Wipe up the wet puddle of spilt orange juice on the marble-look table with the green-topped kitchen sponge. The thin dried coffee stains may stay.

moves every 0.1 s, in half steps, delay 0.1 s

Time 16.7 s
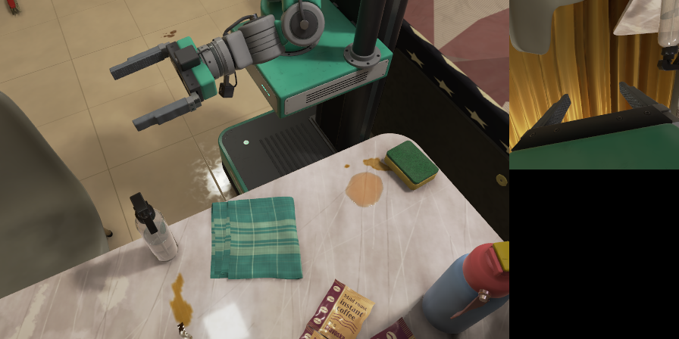C557 R437637376409507458543515411110e516573458

hold
R506500500496500496500
R518502498492498492500
R534506495484496482500
R548510493477496473500
R568512492469494463500
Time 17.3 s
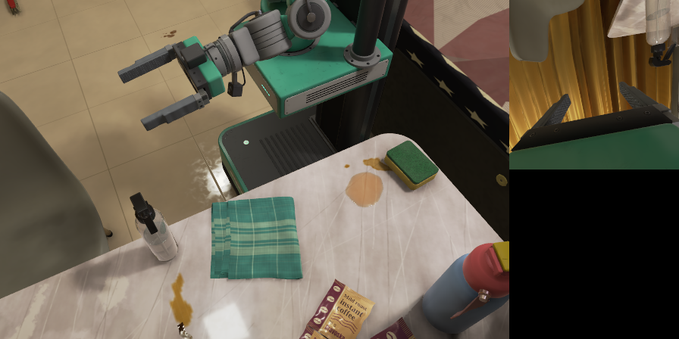C557 R442638375411512456545504411110e516573462

R584516490463494453500
R600520488457494443500
R614524487456496435500
R622524489458498431500
R628526489462498427500
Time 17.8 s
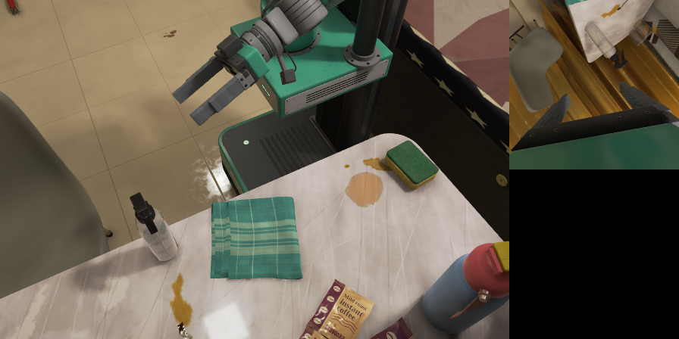C557 R463642373422530445541458419110e513572477

R626528491468502425500
R628528493472504425500
R628528495476506425500
R628530497482506426500
R630530499488508426500
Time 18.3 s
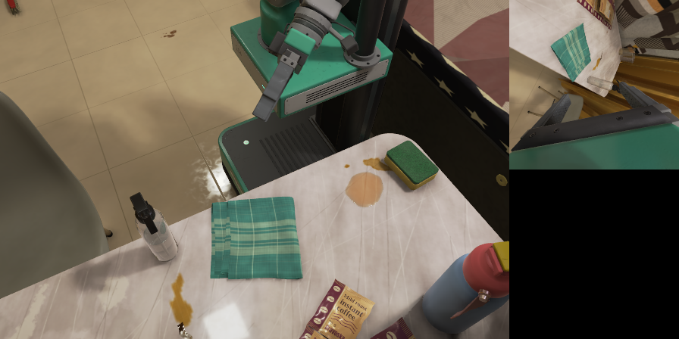C557 R499650371451557434493422438110e504574488

R630530501492510426500
R628532503498512428500
R628534505504512430500
R628536507508512432500
R626538509512512434500
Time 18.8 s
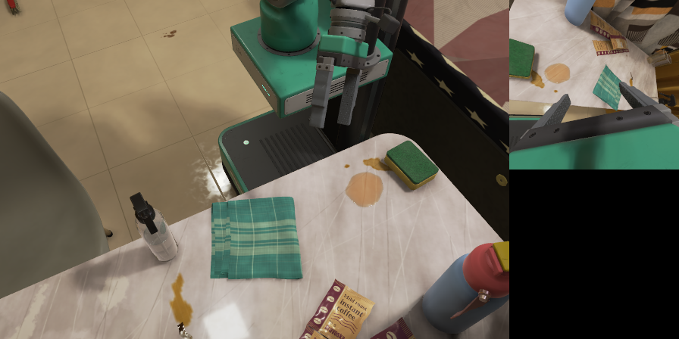C557 R532658372485574435441440445110e500576491

R616538511515510442500
R606538512519510448500
R590538514519510456500
R576536512519508462500
R558536511517506470500
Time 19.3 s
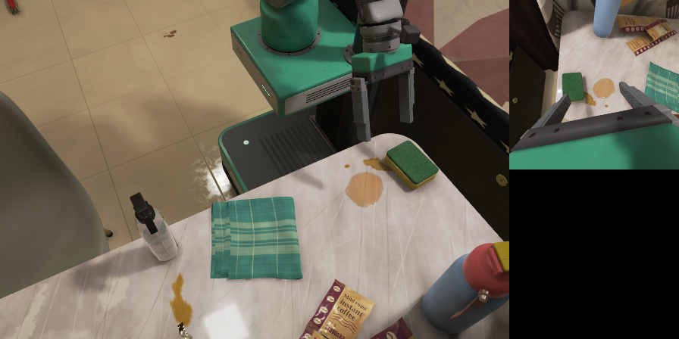C557 R559668376514583446417480448110e505575486

R544532509513504476500
R530528511510504482500
R518522508508502488500
R508514504504500492500
R502506500502500496500
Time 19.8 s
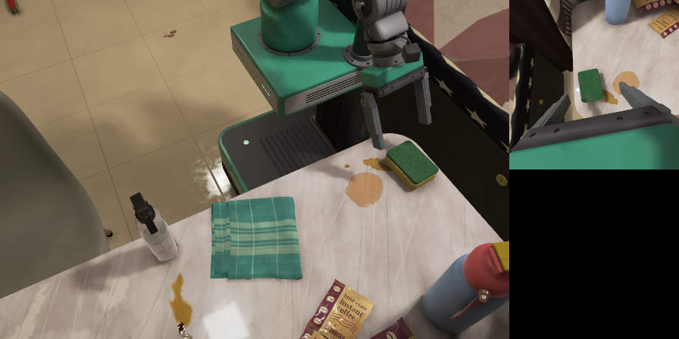C557 R567675378525585453413498450110e509574482

R500502500
hold
R500500500500500500480
R504506498
R510518494
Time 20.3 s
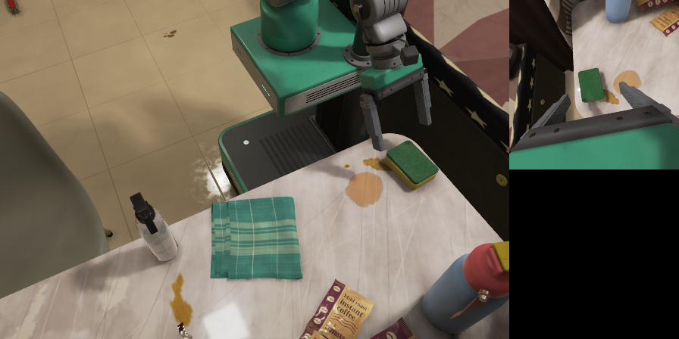C557 R568675378526585454413500451110e510574481

R516532488
R520542484
R520546480
R516546480
R514538482
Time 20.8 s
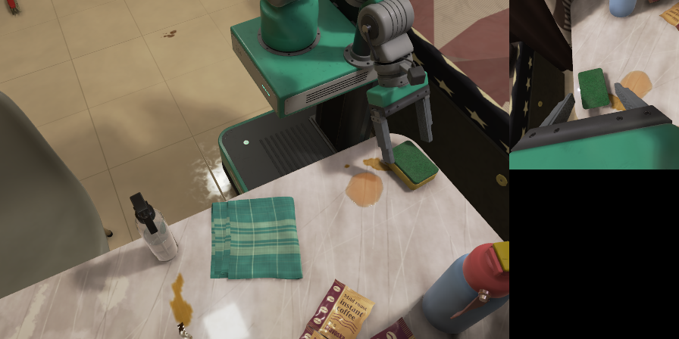C557 R572685374526585454413500451090e514575473

R510530484498500500460
R508522488498500500460
R504516492500500500460
R502508496
R502502498500500498462
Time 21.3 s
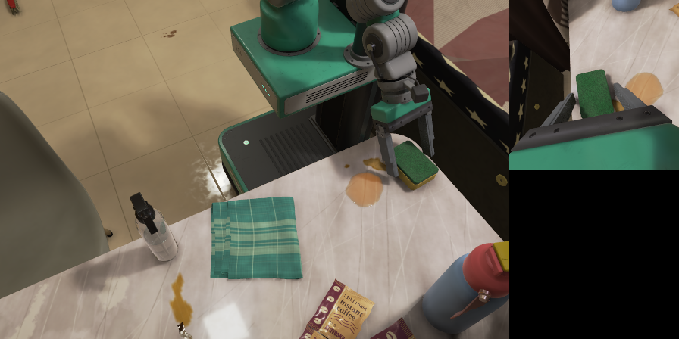C557 R574692371526585454413500451082e519576465

hold
hold
hold
hold
hold
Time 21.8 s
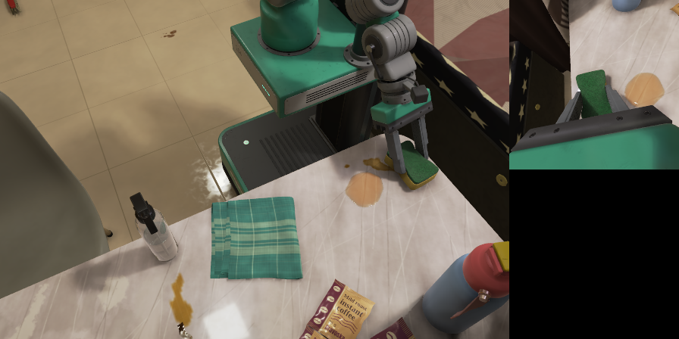C557 R575692371527585454413500451051e519576465

R498496500
R498490500
R498482500
R494476502
R488474504
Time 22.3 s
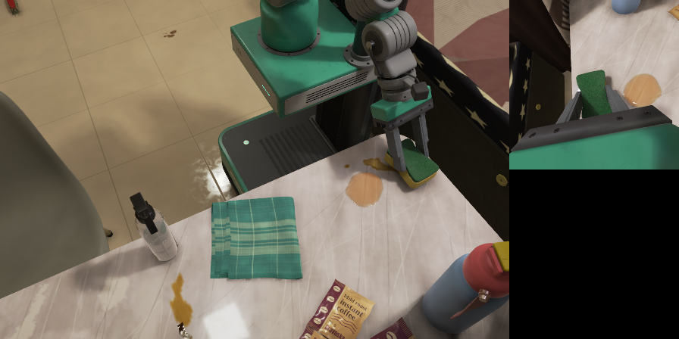C557 R574689371527585454413500451050e518576466

R480476508
R476484507
R474494509
R480504508
R488508504
